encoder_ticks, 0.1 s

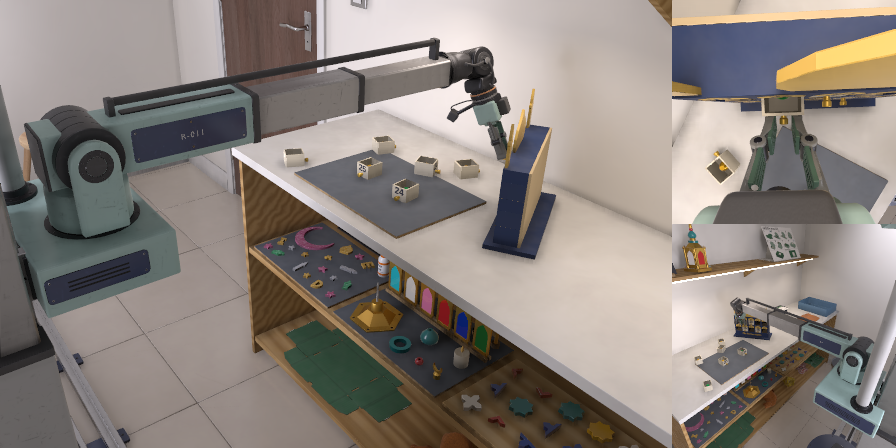R joints 2 90 230 231 -22 -78 61, 1016 -109 156, 20 -37 -91, -87 -49 1, 19. Torso joints 692. Base. Camera -218 -1088 801, 52 70 -49, 81 -59 1
2066,3072,230,231,1801,1164,2743,19,692,0,0,2048

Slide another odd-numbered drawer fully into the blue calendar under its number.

2076,3072,234,235,1803,1168,2734,20,692,0,0,2048
